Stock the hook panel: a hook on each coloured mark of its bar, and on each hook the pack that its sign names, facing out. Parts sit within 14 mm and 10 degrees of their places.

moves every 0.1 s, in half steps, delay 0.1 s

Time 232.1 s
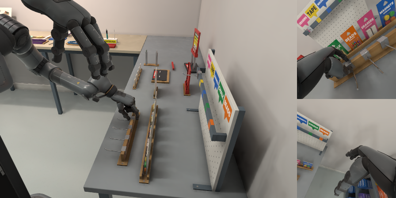C532 R467537348500600500592500462096t517487622i529606623m506607625r482607621e394523291 L479648448517598498402517511000t527455622i527415625m506465577r488467568e365600489

Li500505500
Li500504500
Lt500499500
Lt499499500
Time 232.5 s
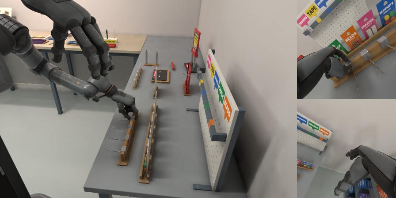C532 R467537348500600500592500462096t517487622i529606623m506607625r482607621e394523291 L479648448517598498402517511000t528452620i526421625m506465577r488467568e365600489

Lt499498499i500503500
hold
hold
L500486500
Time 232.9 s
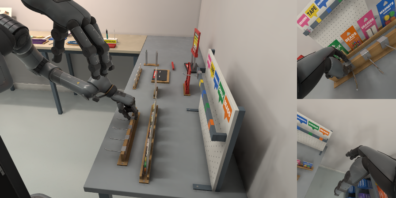C532 R467537348500600500592500462096t517487622i529606623m506607625r482607621e394523291 L479648448517598498402517511000t527452620i526422625m506465577r488467568e365600489

L500468500t501497498
L502446499
L504426499
L512410498
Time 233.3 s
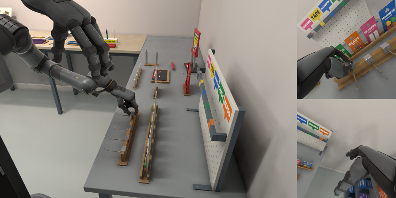C532 R467537348500600500592500462096t517487622i529606623m506607625r482607621e394523291 L479639448517598498402518511000t528451619i526422625m506465577r488467568e366598491

L523402499
L534400500e558472526
L544404499
L560414498
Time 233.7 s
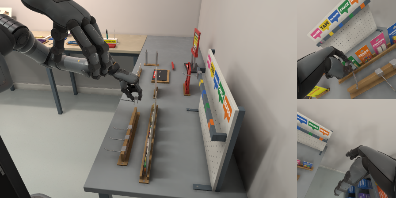C532 R467537348500600500592500462096t517487622i529606623m506607625r482607621e394523291 L485617448517598498402518511000t528451619i526422625m506465577r488467568e375593497

L577428499498500501500
L588440500
L594448501
L594450501500500500500
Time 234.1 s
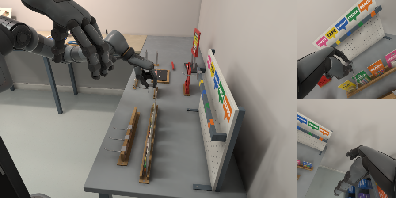C532 R467537348500600500592500462096t517487622i529606623m506607625r482607621e394523291 L503602448517599497402517511000t528451619i526422625m506465577r488467568e394588498

L595450502
L594452501
L596454500
L596462498498500499500
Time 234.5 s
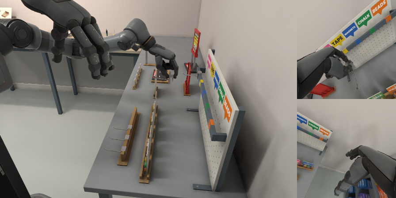C532 R467537348500600500592500462096t517487622i529606623m506607625r482607621e394523291 L524591449516599498402516511000t528451619i526422625m506465577r488467568e415580493

L597474496
L592488493
L583498489
L564504489
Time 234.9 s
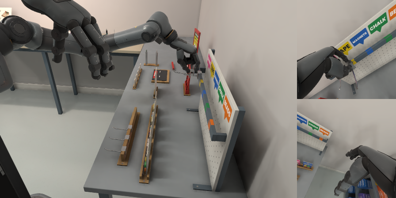C532 R467537348500600500592500462096t517487622i529606623m506607625r482607621e394523291 L544586448516599496402516510000t528451619i526421625m506465577r488467568e431574483

L542506493
L520504496
L504502499
hold
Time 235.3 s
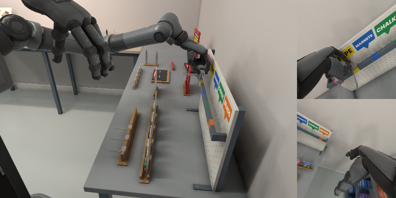C532 R467537348500600500592500462096t517487622i529606623m506607625r482607621e394523291 L553586447516599497402516510000t528451619i526421625m506465577r488467568e438571476

hold
hold
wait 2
L499500498
hold
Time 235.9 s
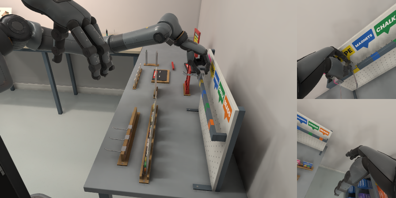C532 R467537348500600500592500462096t517487622i529606623m506607625r482607621e394523291 L552587447517599497402517511000t528451619i526422625m506465577r488467568e438571476

L500500500
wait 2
L500504500499502498500
L501508502498502494500
L501512502496502493500
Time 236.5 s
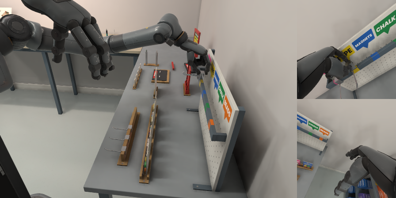C532 R467537348500600500592500462096t517487622i529606623m506607625r482607621e394523291 L553587447517598497402517511000t528451619i526422625m506465577r488467568e438572476

L502514501496502493500
L502518501498502494500
L502522501
L502524499
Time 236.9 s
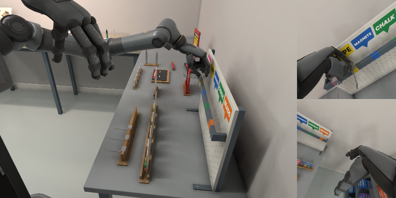C532 R467537348500600500592500462096t517487622i529606623m506607625r482607621e394523291 L553591447522597494403522512000t528451619i526422625m506465577r488467568e436575477

L500524500
L498522501
L498518501
L500510500
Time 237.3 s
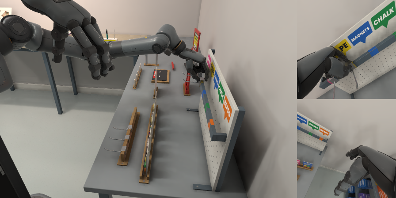C532 R467537348500600500592500462096t517487622i529606623m506607625r482607621e394523291 L553596447522597494403523512000t528451619i526422625m506465577r488467568e435577477

hold
hold
hold
hold
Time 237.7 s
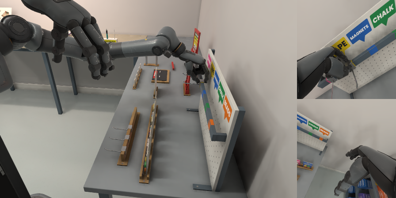C532 R467537348500600500592500462096t517487622i529606623m506607625r482607621e394523291 L553597448522597494403523512000t528451619i526421625m506465577r488467568e435577477

hold
L498498501
hold
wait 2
Lt499510504i501494500
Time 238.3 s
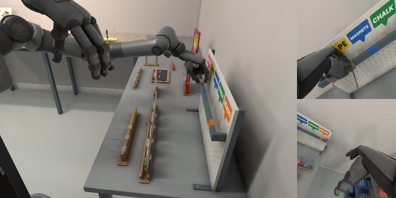C532 R467537348500600500592500462096t517487622i529606623m506607625r482607621e394523291 L553597448522597494403523512000t528451619i526421625m506465577r488467568e435577477

Lt498513505
Lt498513504i501494500
Lt499503501
Lt500498500i500499500
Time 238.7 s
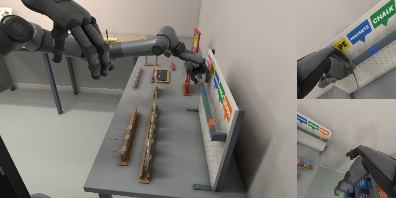C532 R467537348500600500592500462096t517487622i529606623m506607625r482607621e394523291 L553597448522597494403523512003t526460623i527416625m506465577r488467568e435577477

Lt501493498i500501500
hold
hold
hold
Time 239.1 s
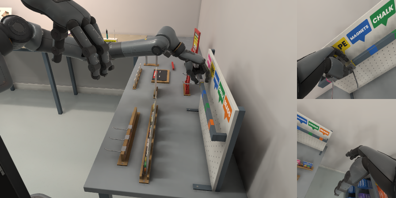C532 R467537348500600500592500462096t517487622i529606623m506607625r482607621e394523291 L553597448522597494403523512000t527456622i527415625m506465577r488467568e435577477

hold
L498484501t500499500
L494472500
L481468500
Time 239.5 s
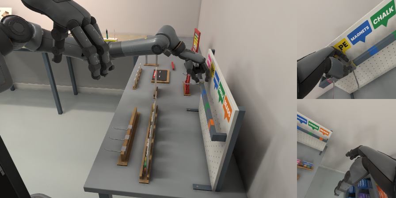C532 R467537348500600500592500462096t517487622i529606623m506607625r482607621e394523291 L553595448522597494403523512000t527454621i527416625m506465577r488467568e435577477

L466472498501500502500
L443478497503498503500e470496538
L423486494504498505500
L410494492504500505500
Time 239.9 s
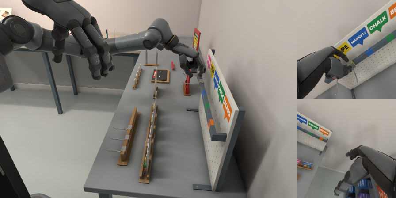C532 R467537348500600500592500462096t517487622i529606623m506607625r482607621e394523291 L543590447521598496403521512000t527453621i527416625m506465577r488467568e431576482

L402502488504500505500
L401516484
L406530480501498504500
L411542477
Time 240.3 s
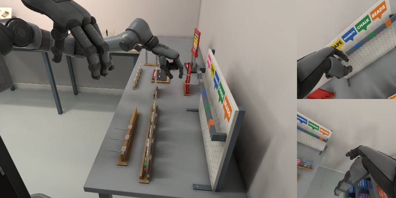C532 R467537348500600500592500462096t517487622i529606623m506607625r482607621e394523291 L522591444519598498403519512000t527453621i527416625m506465577r488467568e418579492

L413548476
L415552476
L415552474
L415552474
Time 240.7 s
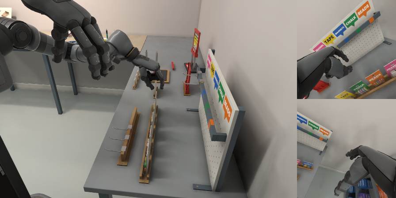C532 R467537348500600500592500462096t517487622i529606623m506607625r482607621e394523291 L503602438518598498402518511000t527453621i527416625m506465577r488467568e404585496

L417554475
L424560477
L434566482
L448574487e446514500
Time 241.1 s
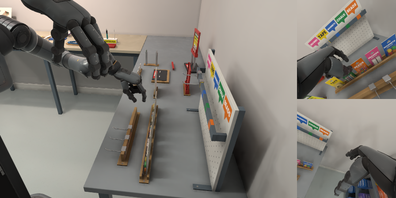C532 R467537348500600500592500462096t517487622i529606623m506607625r482607621e394523291 L486614433518598498402518511000t527453621i527416625m506465577r488467568e389591497

L462580493e455512495
L474582497e462516491
L483576499e469516487
L492558500
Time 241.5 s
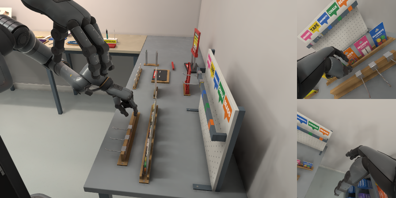C532 R467537348500600500592500462096t517487622i529606623m506607625r482607621e394523291 L478632431518598498402518512000t527453621i527416625m506465577r488467568e379594496

L496538501
L498518501
hold
hold
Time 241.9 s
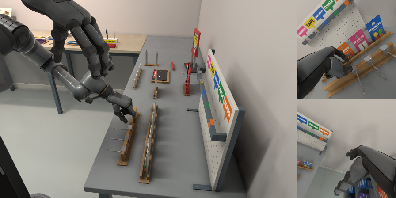C532 R467537348500600500592500462096t517487622i529606623m506607625r482607621e394523291 L477639431518598498402518512000t527453621i527416625m506465577r488467568e375597494

L500508500
L500518500
L501528502501498502500
L501534502
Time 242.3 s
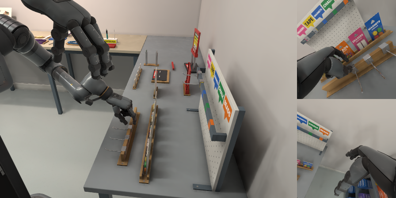C532 R467537348500600500592500462096t517487622i529606623m506607625r482607621e394523291 L477642431517598498402518512000t527453621i527416625m506465577r488467568e375597493

L500530500
L499522498
L500512500
hold
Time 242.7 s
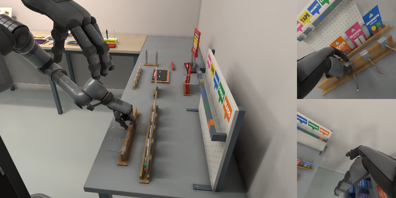C532 R467537348500600500592500462096t517487622i529606623m506607625r482607621e394523291 L477648431517599498402517511000t527453621i527416625m506465577r488467568e374599491

hold
Lt501497498i499506500
Lt500497499
Lt500498499i499505500
Li500505500
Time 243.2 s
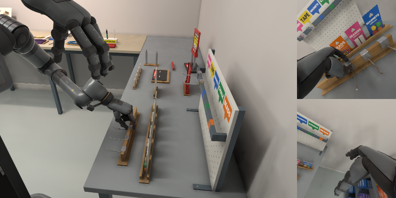C532 R467537348500600500592500462096t517487622i529606623m506607625r482607621e394523291 L477648431517599498402517511000t528452620i527420625m506465577r488467568e374599491

Li500505500
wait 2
Lt501498499
Lt501497499
Lt501497498
hold
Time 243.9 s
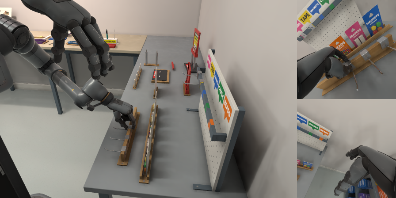C532 R467537348500600500592500462096t517487622i529606623m506607625r482607621e394523291 L477648431517599498402517511000t528452620i526422625m506465577r488467568e374599491

hold
L498484501
L498466501
L500444500e514482519
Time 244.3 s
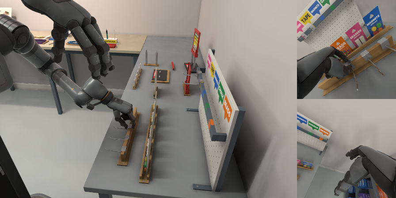C532 R467537348500600500592500462096t517487622i529606623m506607625r482607621e394523291 L477645431517599498402517511000t528452620i526422625m506465577r488467568e374599491

L504426499e523478520
L514410498e533478519
L522402496e546480515
L532400494e557482510
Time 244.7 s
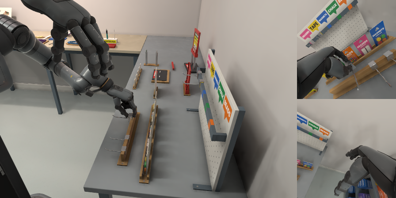C532 R467537348500600500592500462096t517487622i529606623m506607625r482607621e394523291 L479628431517599498402517511000t528452619i526422625m506465577r488467568e379595495

L543404495e568482504
L558414493
L575426492
L587438490
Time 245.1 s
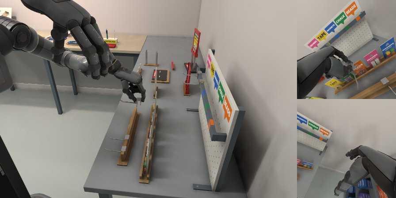C532 R467537348500600500592500462096t517487622i529606623m506607625r482607621e394523291 L490608430517599498402517511000t528452619i526422625m506465577r488467568e394591496

L593448490
L595450490498500501500
L593450490
L593452490
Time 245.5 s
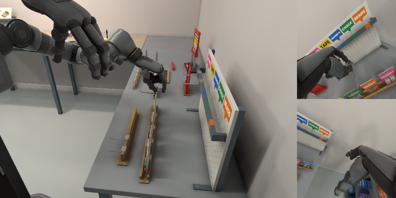C532 R467537348500600500592500462096t517487622i529606623m506607625r482607621e394523291 L511596428516599498402516510000t528452619i526422625m506465577r488467568e414586490

L593454490
L595462488
L595474488
L591486489499502498500
